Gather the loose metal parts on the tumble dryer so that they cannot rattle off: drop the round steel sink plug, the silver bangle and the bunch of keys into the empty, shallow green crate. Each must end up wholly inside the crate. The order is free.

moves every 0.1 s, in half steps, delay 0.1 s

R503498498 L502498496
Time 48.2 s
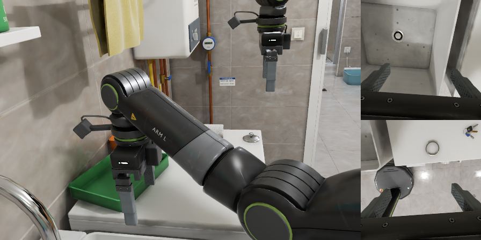C522 R552560445500600500517500599110e617472458 L476592373500600500517500599110e529563329

R504500499
R505506504501500502500
R504516512502500503500
R504526519505502504500
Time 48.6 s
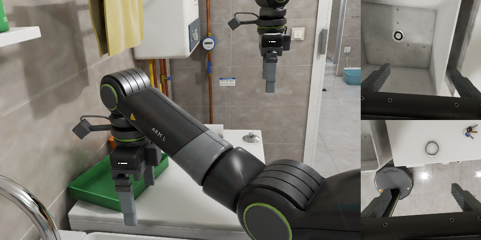C522 R552562446499600501517500599110e618475460 L476592373500600500517500599110e529563329

R504538526507502507500
R502546530507504510500
R499552533508506511500
R498558531509506516500
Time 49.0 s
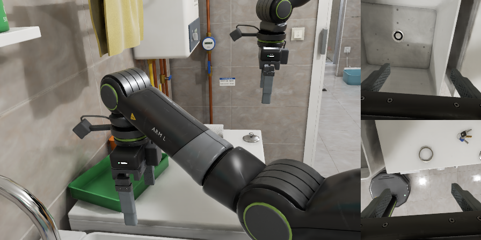C522 R551574454491599507521495598110e620487468 L476592373500600500517500599110e529563329

R494560526510506520500
R491560526509508523500e522590534
R491556521508512524500e524590527
R491552514506512525500
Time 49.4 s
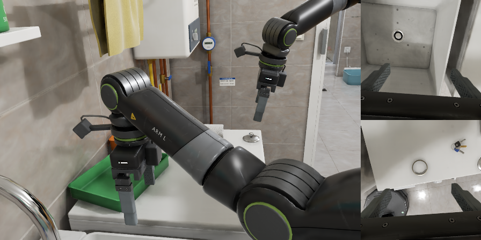C522 R549586459477596513528494596110e626508477 L476592373500600500517500599110e529563329

R489544508504512526500
R489534505503512525500
R491528504504512522500
R492520503504512519500
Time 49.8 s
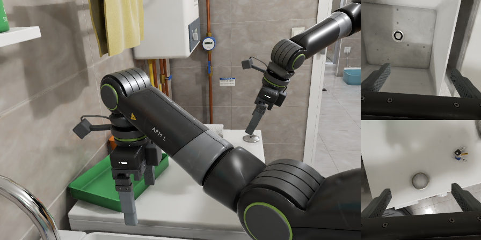C522 R545596461461590518538497593110e632526479 L476592373500600500517500599110e529563329

R494512499502508516500
R499506498500504510500
hold
R503498498501502502500
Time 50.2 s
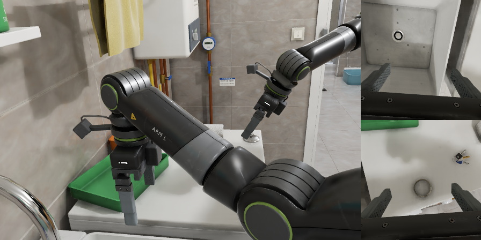C522 R544598461455587520542500591110e634532478 L476592373500600500517500599110e529563329

hold
hold
hold
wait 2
R505494496
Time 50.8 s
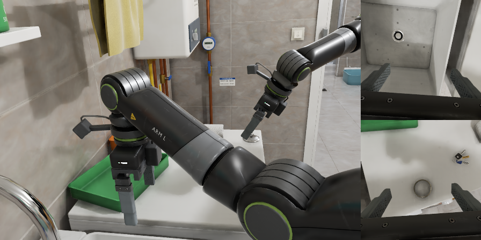C522 R544598461455586521542500591110e635533478 L476592373500600500517500599110e529563329

hold
R505496496
hold
hold
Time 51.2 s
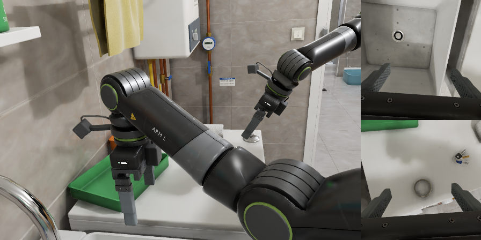C522 R545598461454587521542500591110e634532478 L476592373500600500517500599110e529563329

hold
R504502499e500508500 L503504498
R504514499e500520500 L503516498e498512501
R503528498e500536500 L502528496e498526501
R502540499e502556499 L502540496e497536500
R502548499e506578498 L502550496e500542500
